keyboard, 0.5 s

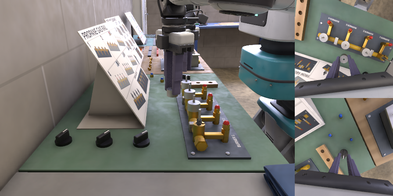R 161 258 979, 0 100 0, 63 0 78, 26. L 68 232 649, -1 100 1, 42 2 -91, 31. Base. Camera 316, -1 37 93, 100 3 0

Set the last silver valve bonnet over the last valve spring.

L> d24 r38 s124 e2 x10
